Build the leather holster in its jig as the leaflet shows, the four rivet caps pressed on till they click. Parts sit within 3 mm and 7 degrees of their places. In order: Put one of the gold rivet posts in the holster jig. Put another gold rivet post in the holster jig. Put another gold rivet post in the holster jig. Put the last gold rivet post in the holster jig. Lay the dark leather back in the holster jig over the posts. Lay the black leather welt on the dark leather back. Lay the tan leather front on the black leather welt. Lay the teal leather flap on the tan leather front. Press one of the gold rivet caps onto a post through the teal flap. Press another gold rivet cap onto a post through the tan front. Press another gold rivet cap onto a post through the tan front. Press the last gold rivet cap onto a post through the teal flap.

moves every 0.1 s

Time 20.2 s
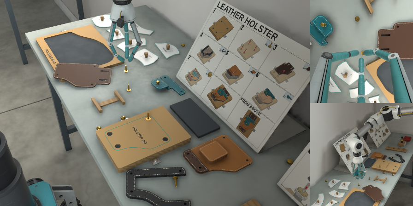C540 R476658501500600498415501553015t500486700i512506700m488507700e486549420

R493507518
R497506509
hold
hold
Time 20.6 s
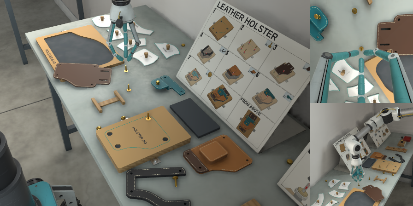C540 R475660504500600499415501553015t500486700i512506700m488507700e483552423

hold
hold
R499505499
R498511499501500500500
R498519499
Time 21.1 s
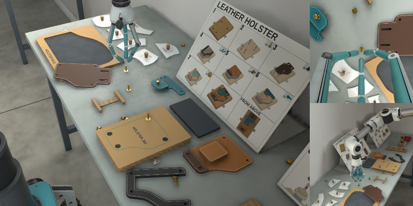C540 R475662504500600500415500553015t500486700i512506700m488507700e483553423

R498521499
R499519500
R498514500
hold
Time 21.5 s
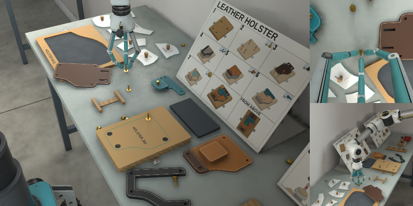C540 R475669504500600500415500553015t500486700i512506700m488507700e482557423

hold
R499500500
Rt500504500i497498500m503498500
Rt500506500i495497500m505497500
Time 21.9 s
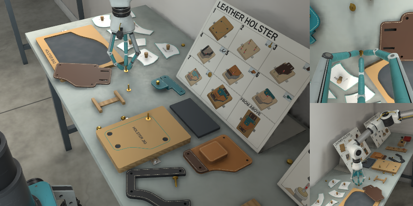C540 R475670504500600500415500553011t500489700i510506700m489506700e481558423

Rt500506500i495497500m505497500
Rt500506500i495497500m505497500
Rt500506500i495497500m505497500
R499497500t500503498i496498498m504498498
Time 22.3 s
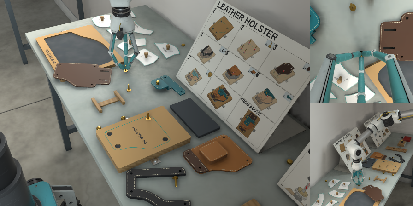C540 R475669504500600501415500553002t500494701i507503701m493504701e482558423

R499494500t500505497i493497496m507496496
R499490500
R499486500
R499483500t500504499i495497498m506497498
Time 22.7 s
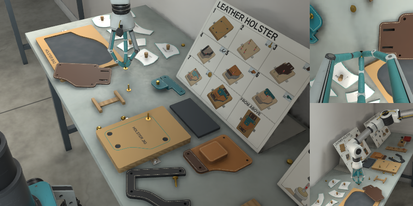C540 R475666504500600501415500553001t500494699i506504699m493504700e482556423

R499481500
R498484500
R498488500
R499492501
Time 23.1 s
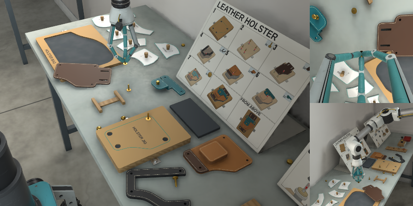C540 R475662504500600501415500553001t500494700i506503699m493504700e484553422

R499496501
hold
hold
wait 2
R498495495
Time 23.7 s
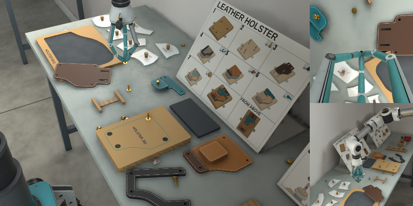C540 R475661504500600500415500553001t500494700i506503699m493504700e484552422

R498492487
R498490472
R496491457e524482468
R496492443e528479459
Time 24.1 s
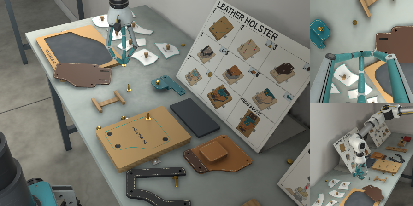C540 R474658494501600501415500553001t500494700i506503699m493504700e489548416

R494494435
R494495431499500501500
R494496430
R494496430
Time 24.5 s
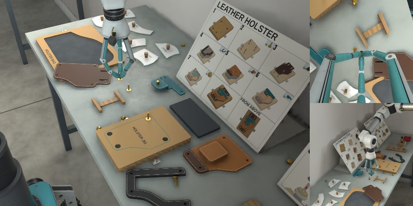C540 R473657470501600501415500553001t500494700i506503699m493504700e498541399

R494496431
R494497431e513487449
R494497431e510486449
R494497431
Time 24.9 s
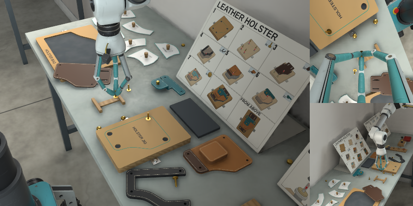C540 R471656447500600501415500552001t500494700i506503699m493504700e503536381

R494497433e506495439
R494497439e502505440
R495497447e499508445
R495497462e498507456
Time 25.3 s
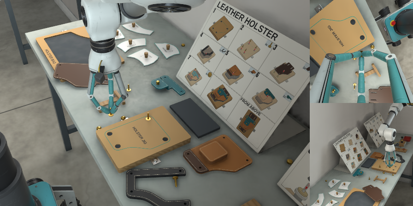C540 R470655426500600501415500553001t500494700i506503699m493504700e505535361

R496498473i494498498m506496497e497507468
R497499484e497508478
R498499491e498508482
R499499496e498507489
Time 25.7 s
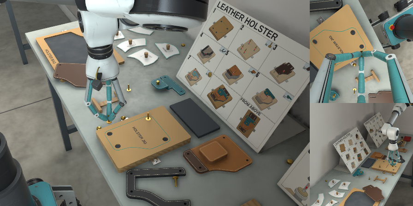C540 R469655420500600500415500553001t500494700i506504699m493504699e504538352

R499499499499500500500
hold
hold
R498504497
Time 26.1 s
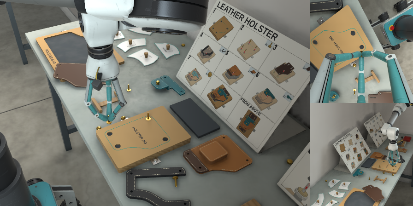C540 R469655420500600500415500553001t500494700i506504699m493504699e504539352

R498509495
R498516494
R499519496
R499518498
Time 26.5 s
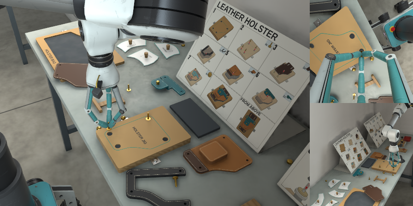C540 R469661418500600499415500553001t500494700i506504699m493504699e504542351

R499515500
R499510500
R498507500
R498504500
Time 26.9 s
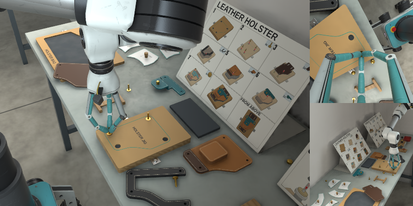C540 R469665418500600499415500553001t500494700i506504699m493504699e503545352

R499503501
hold
hold
hold
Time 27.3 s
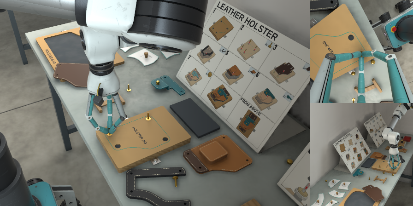C540 R469666418500600500415500553001t500494700i506504699m493504699e503545352

hold
Rt500503499i496498499m505498499
Rt500501500i499499500m502499500
Rt500499500i501500500m499500500
Rt500498500i501501500m499500500
Rt500498500i501501500m498501500
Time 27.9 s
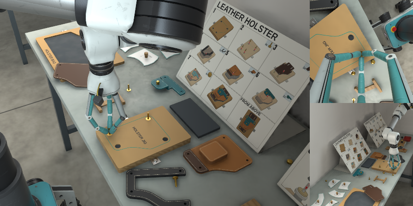C540 R469665418500600500415500553004t500492700i508504700m492505700e503545352

Rt500498500i502501500m498501500
Rt500495500i504502500m496502500
Rm498501500
hold
hold
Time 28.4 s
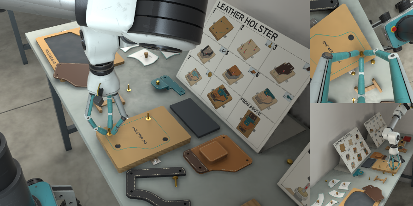C540 R469666418500600500415500553013t500487700i511507700m489506700e503545352

R499498500
R499493500m499500500
R499488502
R500486510500499499500e502490504
R502487522500497499500t500499500m500501500e503491516
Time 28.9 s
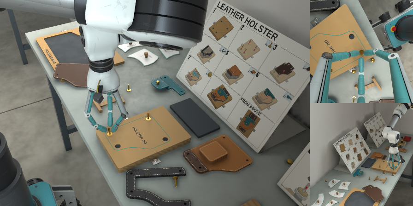C540 R469663419500600500415500552014t500487700i511507700m488506700e504544352

R505491539500495500500e503495533
R508494554500493500500
R510496564500492500500
R510497569500491500500
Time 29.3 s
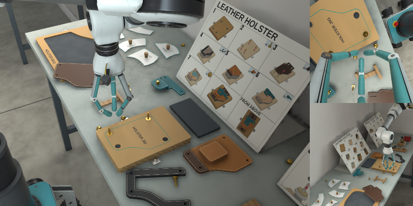C540 R472660435500600500411501546015t500486700i511507700m488507700e504543366

R510498571500491500500
R510499571501491500500
R511499568501491499500e490508550
R510499563501491499500e488507548
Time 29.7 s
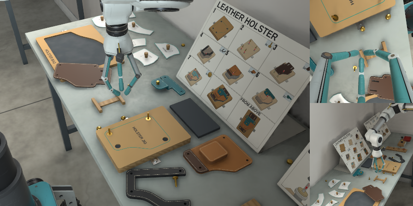C540 R476660458500600499407500536015t500486700i511507700m488507700e502546385

R508499552501493499500
R505499539501495500500
R503499525501497500500
R502498515
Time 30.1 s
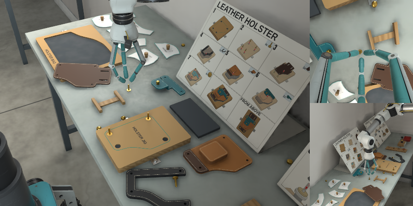C540 R478660474500600499404500530015t500486700i511507700m488507700e498548397

R500499507
R499499503
hold
hold
R499505500
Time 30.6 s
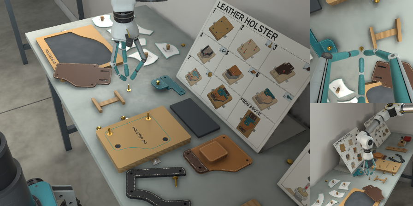C540 R479660476500600500404500529015t500486700i511507700m488507700e498549398

R499512500
R498519500
R499522500
R499519500
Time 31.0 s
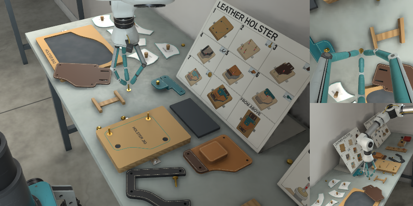C540 R479666475500600500404500529015t500486700i511507700m488507700e497552399

R499513500
R499507500
hold
hold
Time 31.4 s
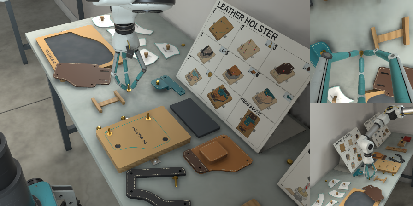C540 R479670475500600500404500529015t500486700i511507700m488507700e497554399

Rt500504500i497498500m503498500
Rt500506500i495497500m505497500
Rt500506500i495497500m505497500
Rt500506500i495497500m505497500
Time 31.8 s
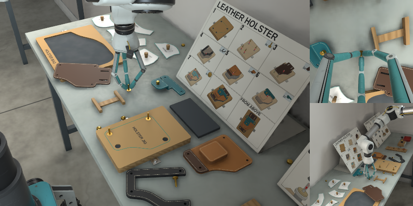C540 R479670475500600500404500529004t500491700i507504700m493505700e497554399

Rt500506500i495497500m505497500
R499496500t500503499i495497498m504497498
R499494500t500504497i494496496m506496496
R499490501
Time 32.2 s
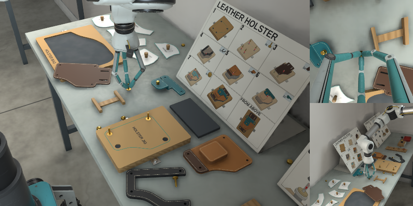C540 R479669475500600500404500529001t500493699i506503700m494504699e497554399

R499486501i495497497m506497497
R499482501t500504499i495498498
R499481500
R498484500
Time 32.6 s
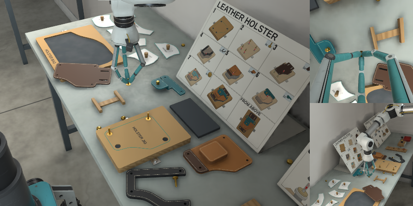C540 R479663475500600500404500529001t500493699i506504699m494504699e498551398

R498488500
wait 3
R499499500
hold
hold
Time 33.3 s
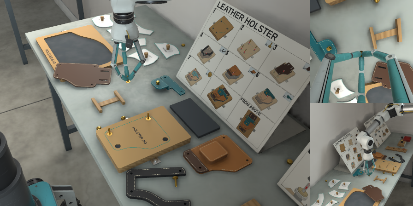C540 R479661475500600500404500529001t500493699i506504699m494504699e498549398

R499493499
R501487496500499500500
R507479484
R513476470500498500500
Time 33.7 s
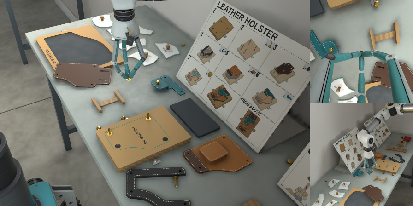C540 R480657472500600500404500528001t500493699i506504699m494504699e499547395

R521479456500498500500
R525485446500498500500e513484447
R528492441499498500500e511485441
R528496439499498500500
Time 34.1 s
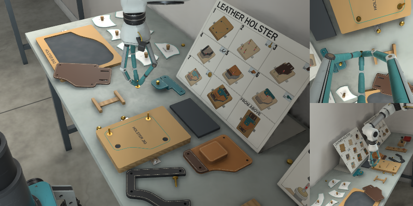C540 R489652454500600500403500526001t500493699i506504699m494504699e504541378

R528497439499497500500
R528499439
R528499439499498500500
R528500441500498500500
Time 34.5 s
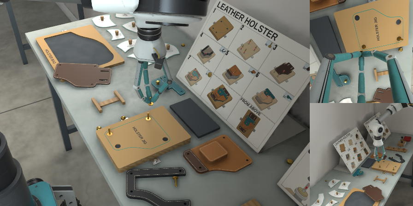C540 R499652433500600500403500523001t500493699i506504699m494504699e504539357

R525501445499498500500e492497447
R522503452499498500500e491498455
R516504464e493497469
R511505476e494502477
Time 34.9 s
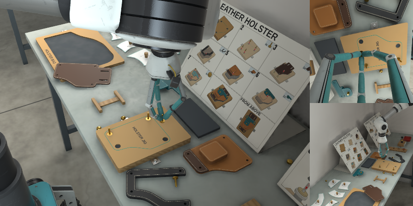C540 R507653417500600500402500521001t500493699i506504699m494504699e502538341

R506505486e497502488
R503504493
R500503497500499499500
hold
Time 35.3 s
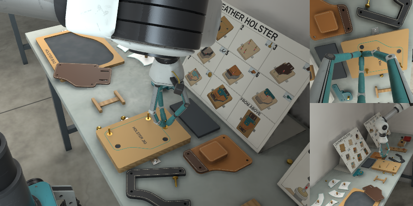C540 R508655415500600500402501521001t500493699i506504699m494504699e501538338

hold
R499499500500500500500
hold
hold
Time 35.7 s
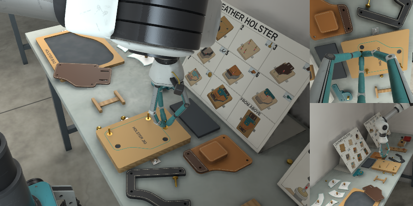C540 R508655415501600500402501520001t500493699i506504699m494504699e501538338

R499503498
R499508496
R499515495
R499519496
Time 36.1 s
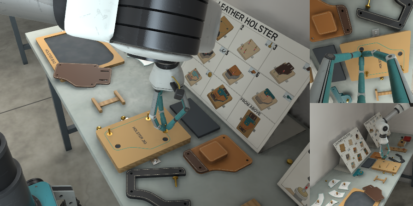C540 R508659413500600500402500520001t500493699i506504699m494504699e501540337

R499519498
R499515499
R499511500
R499507500
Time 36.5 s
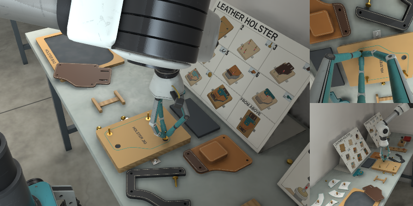C540 R509664413500600500402500520001t500493699i506504699m494504699e501543338

R499504500
R499502500
hold
hold
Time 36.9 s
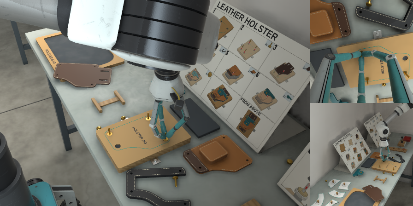C540 R509665413501600500402501520001t500493699i506504699m494504699e501544339

Rt500503499i496498499m504498499
Rt500501500i499499500m501499500
Rt500499500i501500500m499500500
Rt500498500i501501500m499500500
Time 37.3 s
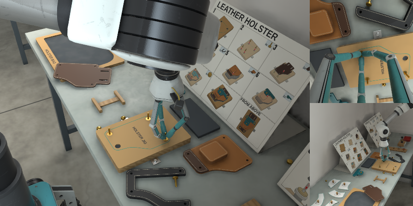C540 R509665413501600500402501520004t500492699i507504700m493505700e501544339

Rt500498500i502501500m499501500
Rt500497500i502501500m498501500
Rt500496500i503502500m497502500
R498499501i503502500
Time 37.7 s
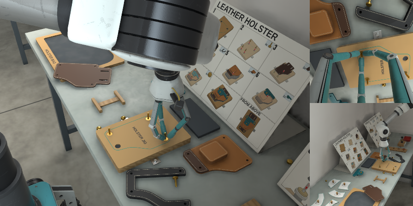C540 R509665413500600500402501520010t500488699i510506700m490506700e501544339

Rt500498500m498501500
Rt500499500
R499498500
R499493500
R499487499
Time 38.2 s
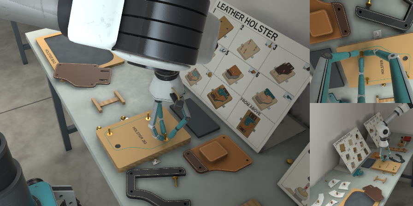C540 R509665413500600500402500520013t500487699i511507700m489507700e501544339

R502479493500498500500
R505475483499495499500
R511476467498492499500e489486467
R516483454498490499500e485487460
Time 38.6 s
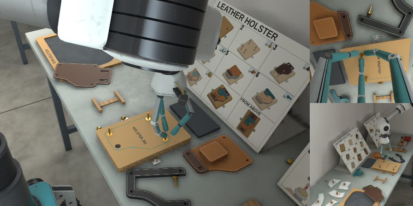C540 R511658408501600499401501516013t500487699i511507700m489507700e499540332

R519492445498489499500
R519499443498489499500
R518507447498489499500
R516513454497490499500
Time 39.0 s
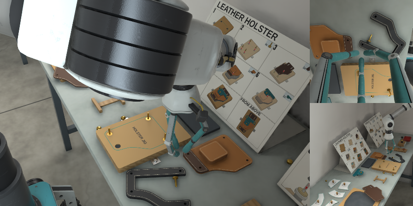C540 R518657389503600498400503503013t500487699i511507700m489507700e493538318

R511518468498492499500
R507518481498495499500
R503514491499497500500
R500510496499498500500
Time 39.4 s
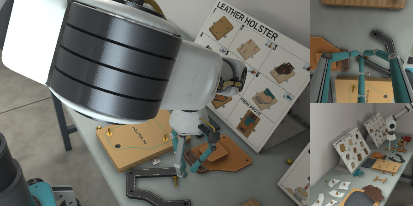C540 R521663380503600496400503495014t500487699i511507700m489507700e491540315

hold
hold
R499500501
hold
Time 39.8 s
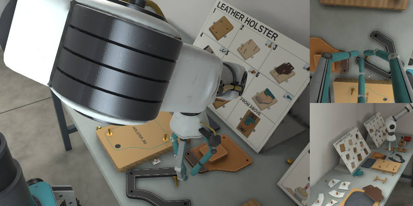C540 R521665379503600495400503494014t500487699i511507700m489507700e491541315

hold
hold
R498503500
R497509500
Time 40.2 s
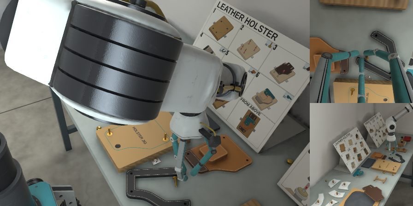C540 R521666379503600496400503494014t500487699i511507700m489507700e491541315

R497515499e500513502
R498517499
R499515499
R499511501
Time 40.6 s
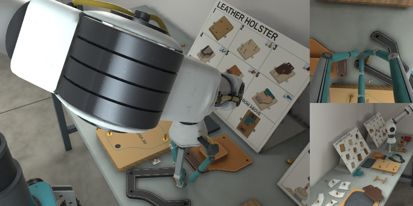C540 R521671379503600495400503494014t500487699i511507700m489507700e491544317

R499506504
R498502507
R498499511500499500500
R497499514m498500500
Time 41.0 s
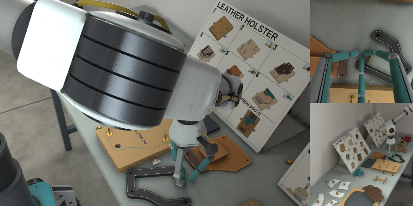C540 R521672381503600496400503494013t500487699i511507700m490507699e492546318

R498499515
R498499512
hold
R498498502m498501501
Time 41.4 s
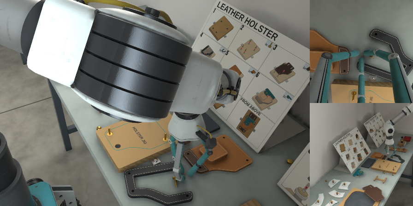C540 R521673385503600495400503493013t500487699i511507700m489506699e494546321

R498496500
R498492499t500497500i503501500m495502501
R499487500500502500500t500492500i507504500m492504500
R498483500500504500500m494504500
